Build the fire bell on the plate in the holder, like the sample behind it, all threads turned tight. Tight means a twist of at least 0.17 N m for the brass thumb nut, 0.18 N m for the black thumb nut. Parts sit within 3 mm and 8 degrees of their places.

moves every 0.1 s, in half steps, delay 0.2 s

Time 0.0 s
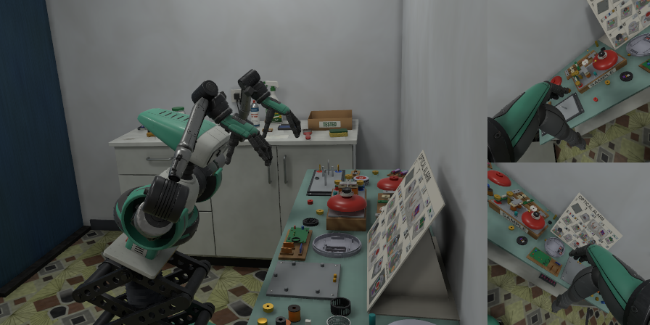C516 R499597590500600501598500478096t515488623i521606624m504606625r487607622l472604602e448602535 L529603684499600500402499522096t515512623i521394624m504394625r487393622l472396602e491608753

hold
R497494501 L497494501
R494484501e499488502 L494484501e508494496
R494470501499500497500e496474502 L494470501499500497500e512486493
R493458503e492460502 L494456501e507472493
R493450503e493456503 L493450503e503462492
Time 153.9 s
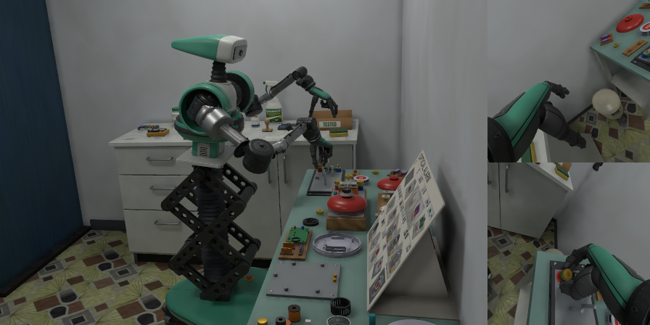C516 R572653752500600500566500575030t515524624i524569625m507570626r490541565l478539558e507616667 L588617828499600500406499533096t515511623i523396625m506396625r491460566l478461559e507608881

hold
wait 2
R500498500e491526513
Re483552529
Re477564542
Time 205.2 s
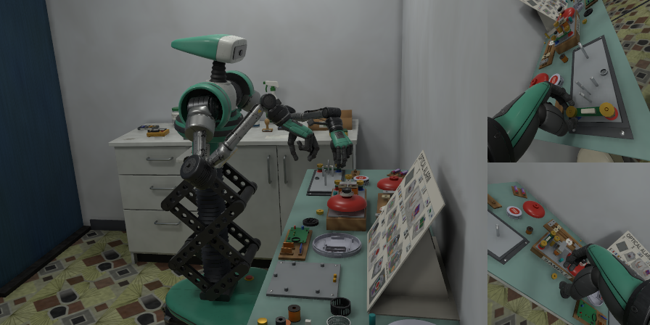C516 R544616653499600500599501484029t515525624i524569625m507570626r490540566l478539560e457622650 L591654749499600501470499595022t515472624i524435626m506436626r490460564l479461558e544617842

L500498500500498500500t501492498i499503498m500503498r500499499l500500498
L499500502502560501500t502487496i499504498m500505497r500500497l501500497
L502500501500600500500t501491498i499504499m500504498
L502498501498614499500r500500497l501499497
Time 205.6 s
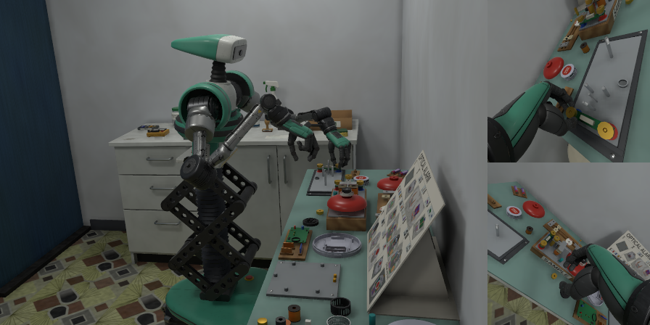C516 R544616653499600500599501484029t515525624i524569625m507570626r490540566l478539560e457622649 L591654749499600501453498588018t516470624i524437625m506437625r490460565l479461558e543618844

L500498500498618499500t499491498i499506499m500505499r500500497
L501498498500620500500t499490497i499508498m500505498l500500498
L501498498499608502500t499490497m500506498r500500497l500500498
L498498499499566502500t499489497l500500498
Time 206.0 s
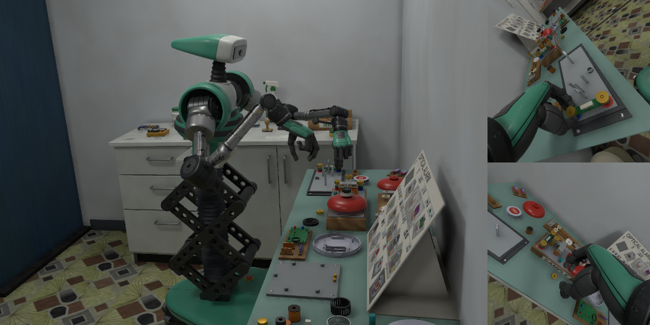C516 R544616653499600500599501484029t515525624i524569625m507570626r490540566l478539560e457622649 L591654749500600501522499598018t516469624i524436626m506437625r490460561l479460555e547615838

L498498499500526500500i499507498m500504498r500499497l500499498
hold
L499498502
Lm500504499r499499498l500499498
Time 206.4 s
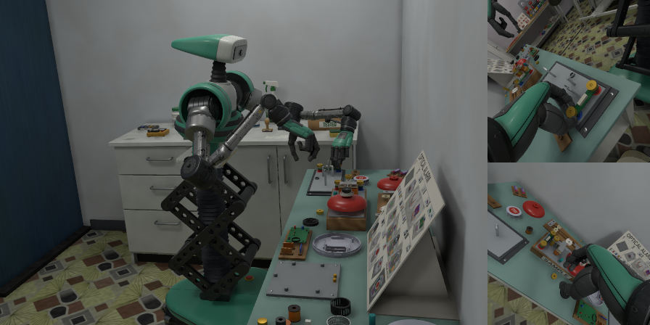C516 R544616653499600500599501484029t515525624i524569625m507570626r490540566l478539560e457622649 L591654749500600501558500581017t516470624i524437626m506439625r491459558l479460553e552612826

Lt499490497i499506498m500503499r499499499l500499499
L500498500500502500500t499495499i500503499m500502499
L500498500500504500500t500501500i500499500m500500499r501501501l500501501
L498498499500502500500i500499500m500499500
L497498501500496500500t500502500i500498500m500498500
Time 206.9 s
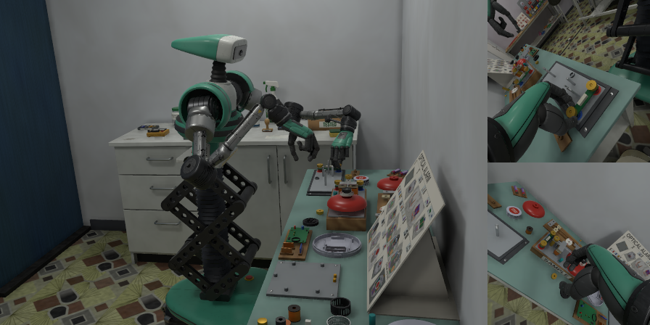C516 R544616653499600500599501484029t515525624i524569625m507570626r490540566l478539559e457622649 L591654749500600501558500581018t516470624i524437625m506438625r490458557l478458551e552612826

L499500502500462500500t500502500i500498500m500497500
L501500503500416500500t500503500i500497500m500496500
L499500502500388500500
L497498501498382499500t499499500i500501500m500499501r499500504l501501504
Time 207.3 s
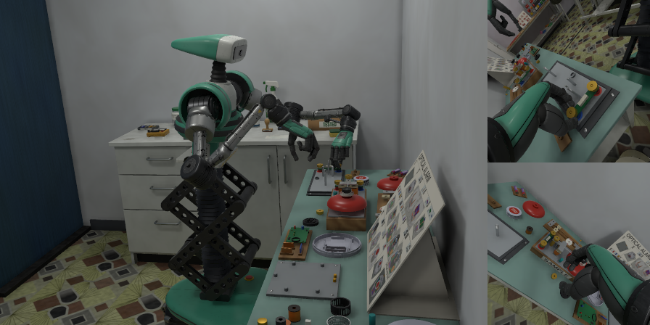C516 R544616653499600500599501484029t515525624i524569625m507570626r490540566l478539559e457622650 L591654749500600501545499589023t516473624i524434626m506435625r491460558l478460552e550614832

L496498499498382499500t499495500i500506500m500504501r499500509l501501507e461530551
L497498498498382499500
L499498497498406499500t500495500i500506500m500505500
L502498501498452499500t500501500i500502499m500502499r500500501
